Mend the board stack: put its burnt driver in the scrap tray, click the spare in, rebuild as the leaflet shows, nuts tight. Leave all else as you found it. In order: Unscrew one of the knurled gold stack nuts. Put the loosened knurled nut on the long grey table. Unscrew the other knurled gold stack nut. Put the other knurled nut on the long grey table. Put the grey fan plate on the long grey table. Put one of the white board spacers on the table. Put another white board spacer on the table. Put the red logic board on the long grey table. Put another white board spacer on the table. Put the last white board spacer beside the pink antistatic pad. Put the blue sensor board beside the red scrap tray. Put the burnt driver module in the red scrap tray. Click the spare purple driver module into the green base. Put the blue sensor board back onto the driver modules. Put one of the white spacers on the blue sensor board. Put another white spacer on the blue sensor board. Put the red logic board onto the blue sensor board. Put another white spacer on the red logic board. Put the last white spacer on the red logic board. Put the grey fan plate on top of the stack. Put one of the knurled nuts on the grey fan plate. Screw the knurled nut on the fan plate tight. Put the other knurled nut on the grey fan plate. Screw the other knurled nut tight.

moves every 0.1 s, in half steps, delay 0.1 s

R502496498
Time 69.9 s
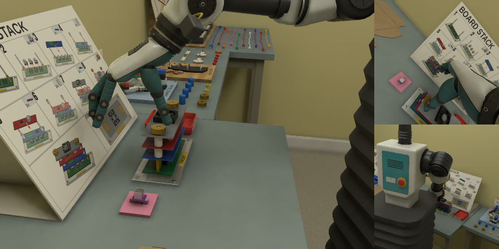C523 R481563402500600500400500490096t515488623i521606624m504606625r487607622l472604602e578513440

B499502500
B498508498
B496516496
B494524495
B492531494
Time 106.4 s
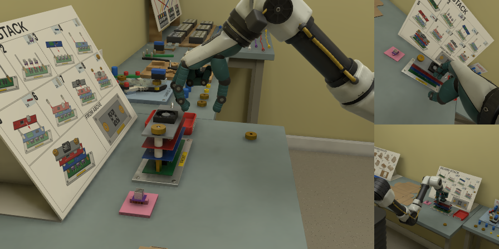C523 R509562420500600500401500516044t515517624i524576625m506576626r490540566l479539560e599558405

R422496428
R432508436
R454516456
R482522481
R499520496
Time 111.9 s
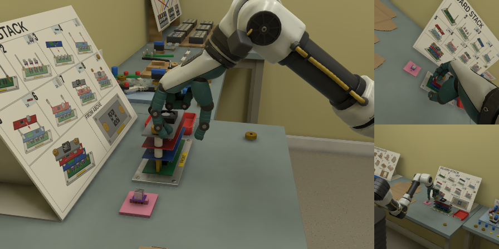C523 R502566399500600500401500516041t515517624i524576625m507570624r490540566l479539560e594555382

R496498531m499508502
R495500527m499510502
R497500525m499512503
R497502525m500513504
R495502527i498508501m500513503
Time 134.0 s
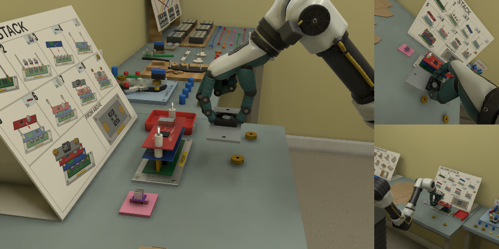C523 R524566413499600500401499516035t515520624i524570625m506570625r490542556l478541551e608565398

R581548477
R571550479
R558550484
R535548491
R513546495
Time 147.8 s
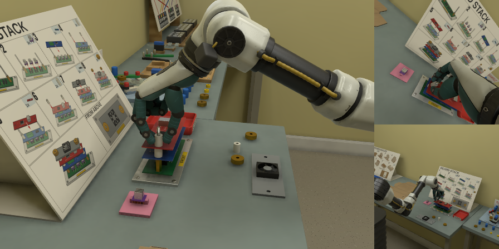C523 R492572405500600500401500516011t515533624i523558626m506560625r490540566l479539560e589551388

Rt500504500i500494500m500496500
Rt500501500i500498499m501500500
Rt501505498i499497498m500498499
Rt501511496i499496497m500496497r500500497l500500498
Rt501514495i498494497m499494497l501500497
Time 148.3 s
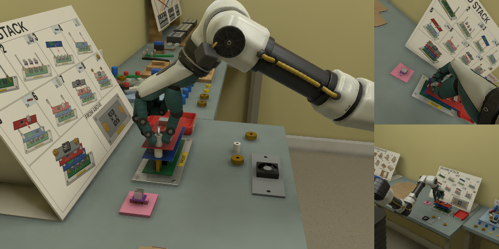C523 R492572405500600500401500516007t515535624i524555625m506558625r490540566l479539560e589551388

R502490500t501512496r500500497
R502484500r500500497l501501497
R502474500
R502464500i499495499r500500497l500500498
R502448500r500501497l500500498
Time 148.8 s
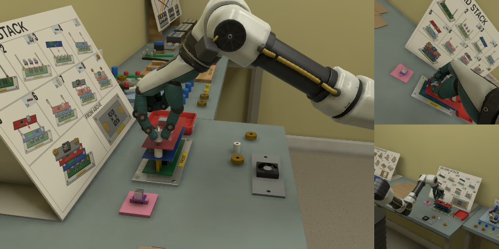C523 R492569405500600500401500516005t516536624i523554625m505557625r490540561l479540555e589551388

R506438501
R526448507t500511497i499494498r500501497l500501498
R550468514500500502500
R574486524
R585500527m500493497r500501499l500501498
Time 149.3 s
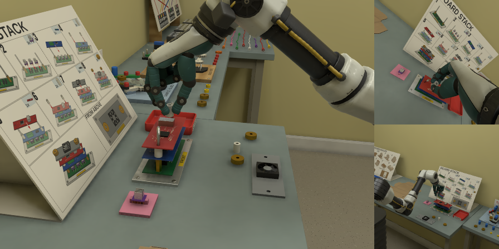C523 R499558407499600501401499517004t515537624i524553625m505558625r490541557l478540553e588550389

R588520529
R579540527
R559566519500498500500r499501499l500501500
R535582509t500508497i499497498m500494497
R517586503t499506498i499498499m500495498
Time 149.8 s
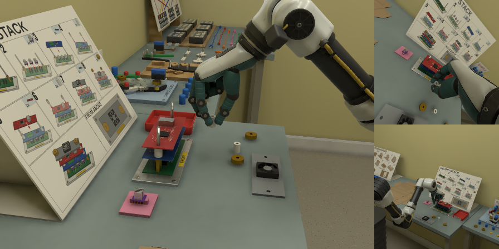C523 R517568414498600501401498516004t515537624i524553625m505558625r490542556l478542551e605563397

R506574501
R504558499
R502542498500502502500t500507498
R502528498
R502518498
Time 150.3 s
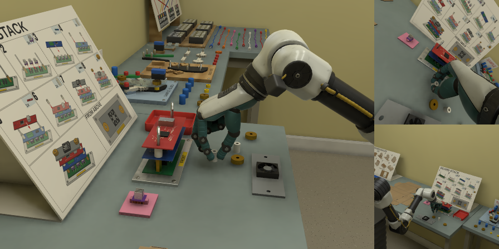C523 R518585414498600501401498516005t515536624i523554625m505558625r489543556l478542551e615568397

R502510498
R502506498
hold
hold
hold
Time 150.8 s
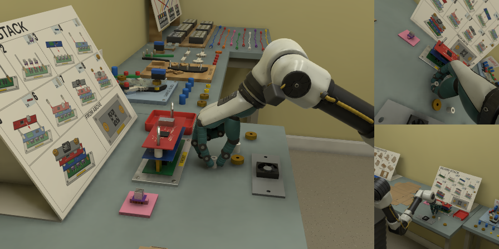C523 R518588414498600501401498517005t515536624i523554625m505558625r489543556l478542551e616569397

Rt500504499i500499500m500497499
R502498500t500499500i500499500m500499500
R502496500t500498500i500502500m500502500
R502494498t500496500i500504500m500504500
R502488498t500490500i501515500m500511500r500499502l500499501
R502480498t500483500i500521500m500518500r500499504l501498505
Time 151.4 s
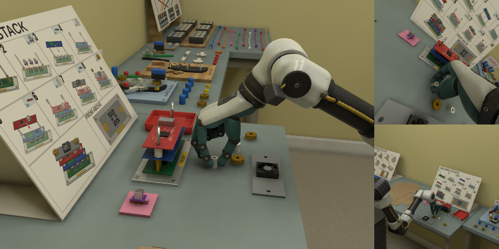C523 R518588414498600501401498517009t515534624i524555625m505560625r489543556l478542551e616569397

R502470500t500487500i500517500m501513500l500499503
R502460500r500499506l501498505
R500446498l501499504
R498432498r501499504
R493418504500498498500r500499503
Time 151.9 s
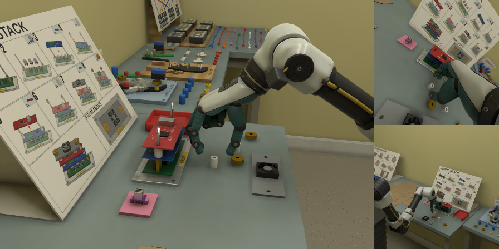C523 R518580414498600501401498517042t515519624i524575625m506575625r490541563l478539557e613568397

R484412510r500500502l500500502
R464424522500500498500r500500502
R441442531r500500501
R426466540
R423484542500500500500
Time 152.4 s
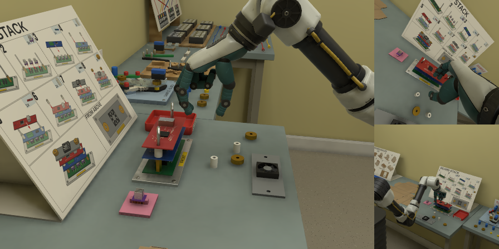C523 R511562419499600500401499516042t515518624i524575625m506575625r490540566l478539560e599558402

R431502541
R443514532500500500500
R467534517
R489546504
R502548498
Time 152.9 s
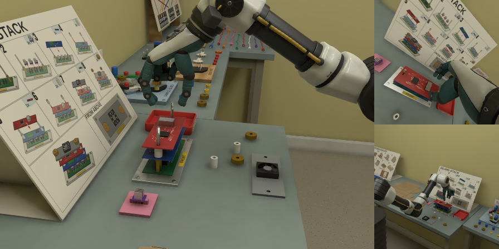C523 R494564428500600499401500516042t515518624i524575625m506575625r490540566l478539560e588547406

R504534497
R502520498
R502510498
R502502498
hold
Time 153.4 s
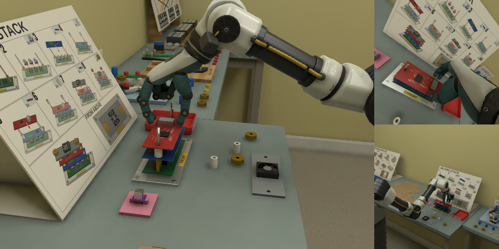C523 R494572428500600500401500516042t515518624i524575625m506575625r490540566l478539560e591550405

hold
hold
Rt500505500i500495500m500495500
hold
Ri500495500m500495500
Rt500504500i500495500m500495500
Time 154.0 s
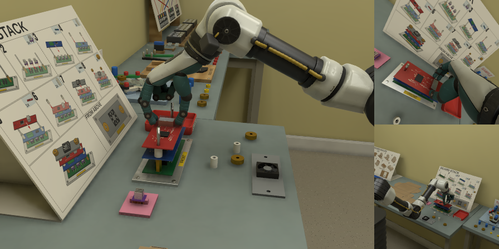C523 R494573428500600500401500516034t515522624i524571625m506571625r490540566l478539560e591551405

Ri500495500m500495500
Rt500503500i500495500m500495500
Rt500499500i500495500m500495500
Rt500503499i500499499m500499499
Rt501508498i499498499m500498498r500500498l501500498
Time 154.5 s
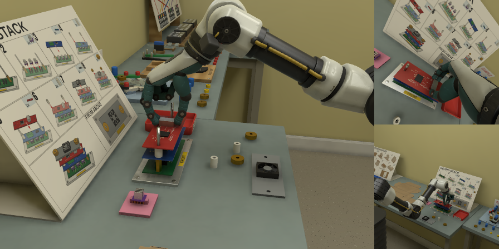C523 R494573428500600500401500516028t515523624i524566626m507566626r490540566l478539560e591550405

Rt501513497i499497499m500497498r500500497
R504492499i499496499m500496499l501500497
R502488500i499495499m499495499r500500497l501500497
R502480498t501510498i499494498m499494498r500500497
R502470498l501500498
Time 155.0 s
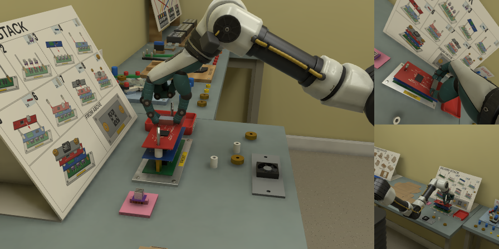C523 R494572428500600500401500516026t515526624i524567625m506567625r490540563l479539556e591550405

R502454500r500500497l500500498
R502438502
R511440485i500495499m500495499r500501497l500500498
R527454464
R546476435t498510498m500497499r500501498l500501498
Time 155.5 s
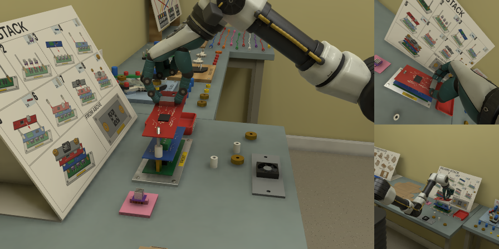C523 R496560426499600500401499516025t516526624i524566625m506565625r490540559l479539553e588547406

R558490415
R565502407i499497500m500493498r500501498
R564518405t501507499l500501499
R558540417i500498500m500496499r500501499l500501499
R547562431t500497502i501499501m501499502r500499509l501499508
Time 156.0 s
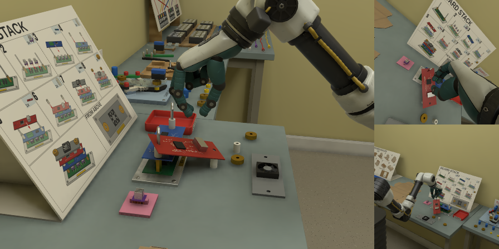C523 R510561405499600500401499516009t515536622i523560624m506560624r490542556l478541551e596557390

R527548462t500498502i501499501m501499502l501498508
R511520485i501498501m500498502
Rt500502501i500496500m500495500
Rt500504500i500495500m500495500
Rt500504500i500495500m500494500
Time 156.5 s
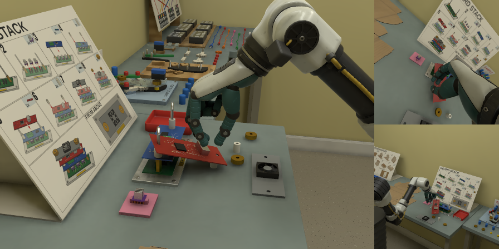C523 R515569399500600500401500516007t515535624i524557625m506556625r490540565l479539559e604563381

Rt500505500i500495500m500495500
R502496500500502502500t500494500i500504500m500508500
R503496505497514507500t500481500i501521500m500522500
R505496513496528511500t500479500i500523500m500523500
R506498519495536513500
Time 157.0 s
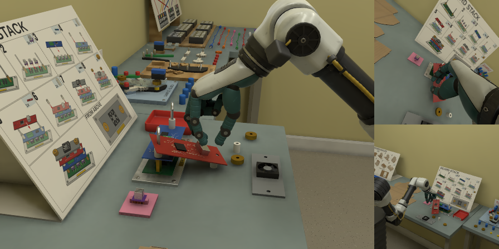C523 R515569399497600499403497522022t515528625i525564626m507566626r490541565l479539559e605563380

R504498520495536513500
R504500520495536513500
R504502518495536513500
R504502518495536513500
R504502518497536513500
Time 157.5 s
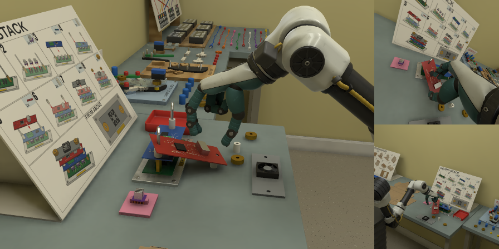C523 R515570405484599496416488552043t515517624i524576625m507576626r490541565l479539559e610566379

R506504517497536513500
R506504517495536513500
R504504518495536513500
R503504516495536513500
R503506516495536513500
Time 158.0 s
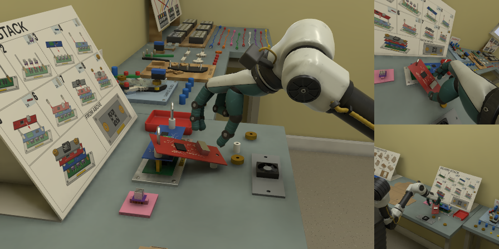C523 R515571410472596499439483577044t515517624i524576625m507576626r490541565l479539559e613567377

R505508513495536513500
R504510511497534513500
R504512507497532513500
R503508504498522509500
hold
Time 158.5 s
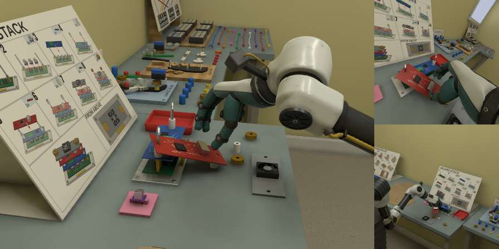C523 R515574413461592505467481592044t515517624i524576625m507576626r490541565l479539559e615568375

hold
hold
R498506500500500502500
R494516501
R492520500500500502500
R492516500
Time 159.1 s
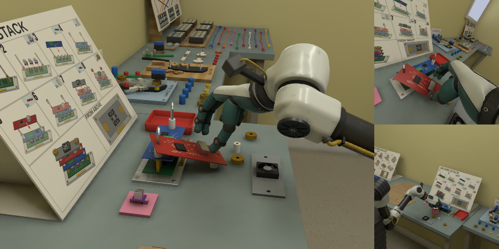C523 R515576414460592506469481593044t515517624i524576625m507576626r490541565l479539559e615568375

R496512499
R498508498
hold
hold
hold
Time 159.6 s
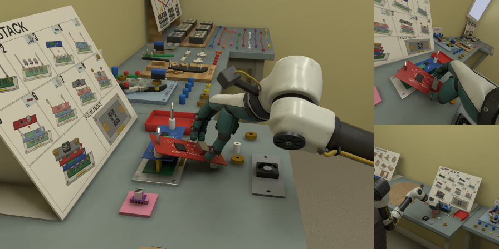C523 R513580414460591506469480593044t515517624i524576625m507576626r490541565l479539559e615568376

Rt500506500i500495500m500495500
hold
Ri500495500m500495500
Rt500504500i500495500m500494500
Rt500504500i500495500m500494500
Rt500504500i500495500m500494500
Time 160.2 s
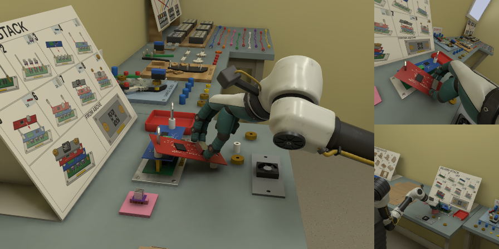C523 R513580414460591506469480593032t515523624i524570625m506570626r490541565l479539559e615568376

Rt499500500i500495500m500499500
Rt500502499i500499499m500498499
Rt500507498i499498499m500497498r500500499l500500499
Rt501512497i499497499m500495498r500500497l500500498
R502494498499500496500i499496499l501500497
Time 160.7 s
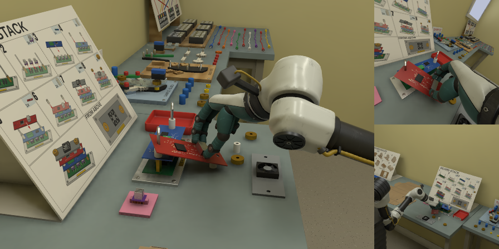C523 R513580414460591506469480593027t515524624i524566625m507566625r490541565l479539559e615568376

R502490498500500490500r500500497
R500482498498500482500i499495499m499495498r500500497l501501497
R500476498497500474500
R500470498496500468500t501511498m499494498r500500497l500500498
R498468498495500464500r500500497l500500498
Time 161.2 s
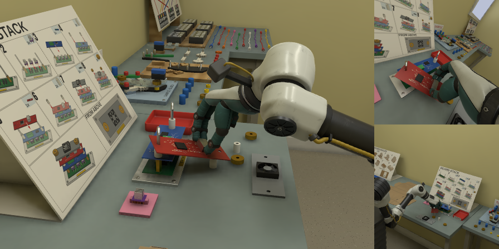C523 R513578414471596504467486593026t515525624i523566625m506566625r491541561l479540555e609565376

R496468499495500464500l500500498
R496472501496500468500r499501498l500501498
R498478500498500478500
hold
Rr500501499l500501499
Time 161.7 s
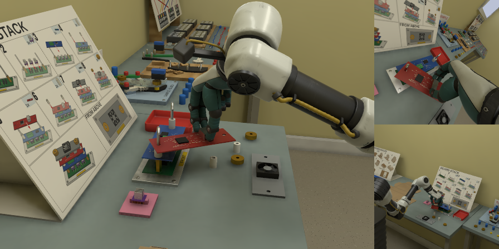C523 R513572414498600500465499594026t515525624i523566625m506566625r490541558l479540552e595556379

hold
hold
R502496498t500511498r500501499l500501499
R502496498499502504500
R502492498499502506500
R504486497499500506500
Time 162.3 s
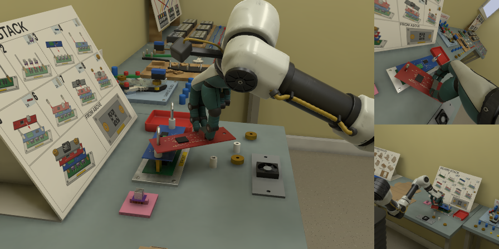C523 R513571414498600500465499594026t515525624i523566625m506566625r490542556l478542551e595556379

R504478497
R504474497
R504470499
R504468499
R502466500
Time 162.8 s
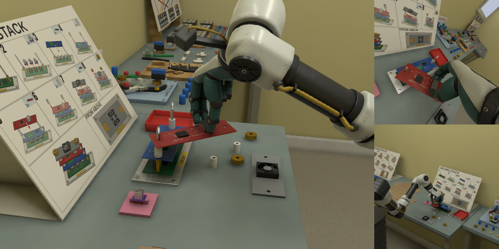C523 R513567414495600499465499594026t516525625i523566625m506566625r490543556l478542551e595556379

R504464499
R504468499
R504476497t498511497m500495499
R504484499
hold
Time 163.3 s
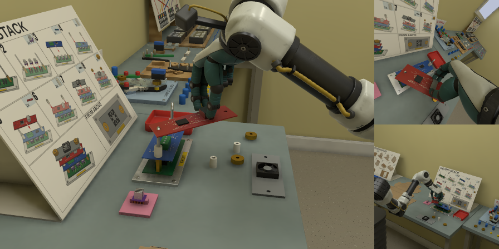C523 R513561414495600499465499594026t516525625i523566625m506566625r490543556l478542551e592553379

hold
hold
R502494498500500502500
R502494498501500504500
R504496497500500510500
R505496497499500516500
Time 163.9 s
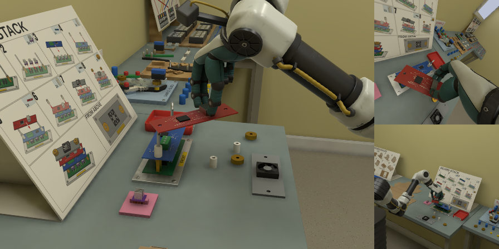C523 R513560414494600500465498594026t514526624i523566625m506566626r490543556l478542551e592553379

R505494497500500518500
R506492499499500516500
R504492499500500512500
hold
hold
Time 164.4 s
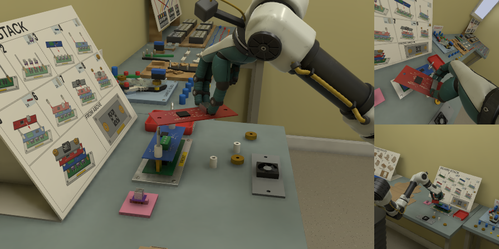C523 R513559414480598499466494594026t514526624i523566625m506566626r490543556l478542551e597557378

hold
R507498484500484500500
R512498469500468500500
R514500460500460500500
R512500461502460500500
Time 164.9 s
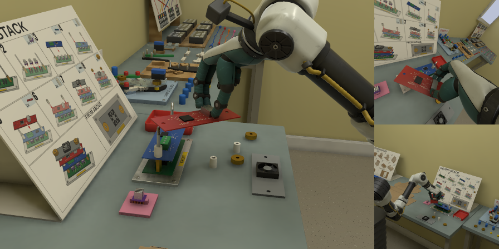C523 R514559410481598497453494588026t514526624i523566625m506566626r490543556l478542551e599559376

R511506463502462500500
R509510465500462500500
R510514467500460500500
R508518470500460500500
R503526477500462500500
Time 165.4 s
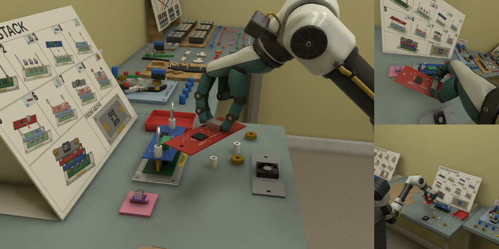C523 R517562401484598491425493566026t514526624i523566625m506566626r490543556l478542551e605562373

R501530484500462500500t502511498m500494498
R500532488500460500500
R498532490500460500500
R498534492500462500500
R499536494500464500500
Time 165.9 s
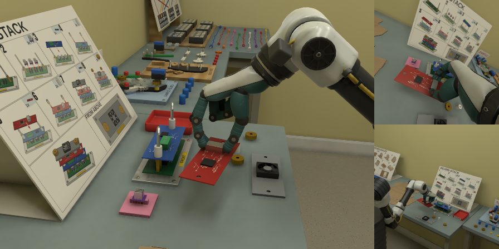C523 R516571397488598487407494536026t515526624i523566625m506566626r490543556l478542551e611566379

R501534496500474500500
R501536496498486500500
R501538496498494502500
R502538498500498502500
R502534500
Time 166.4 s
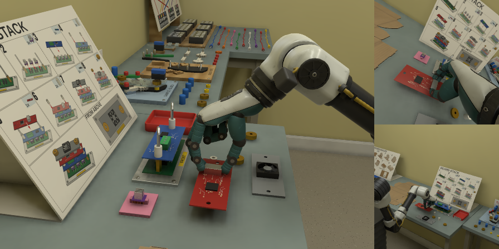C523 R516582396490598484402493520026t515526624i523566625m506566626r490543556l478542551e615569385

R502526500
R502516498
R502510498
hold
hold
